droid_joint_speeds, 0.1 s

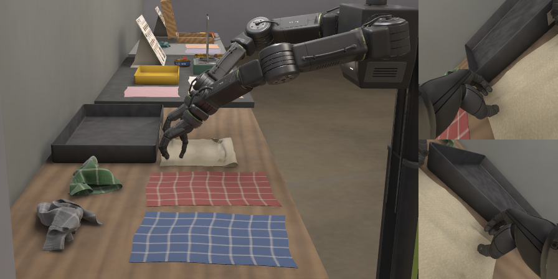R joints 84 26 -122 70 50 -35 78, 655 -163 26, 2 0 -100, 100 0 2, 29, tips 13 19 104, 18 60 105, 3 61 105, -11 61 102, -23 62 92. L joints 80 9 -116 60 51 -44 79, 657 39 26, 2 0 -100, -100 0 -2, 29, tips 13 -18 104, 18 -60 105, 3 -60 105, -11 -61 102, -24 -62 92. Torso joints 808. Base. Camera 617 1782 570, -4 -96 -27, -100 3 1

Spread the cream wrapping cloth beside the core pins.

[-0.02, -0.01, 0.01, -0.04, 0.09, 0.05, -0.08, 0.63, 0.000, 0.000, 0.000, 0.000, 0.000, 0.000, 0.000, 0.000, 0.000, 0.000, 0.000, 0.000, 0.000, 0.000, 0.000, -0.01, -0.01, 0.01, -0.04, 0.01, 0.01, -0.03, 0.64, 0.000, 0.000, 0.000, 0.000, 0.000, 0.000, 0.000, 0.000, 0.000, 0.000, 0.000, 0.000, 0.000, 0.000, 0.000, 0.000, 0.000, 0.000, 0.00]
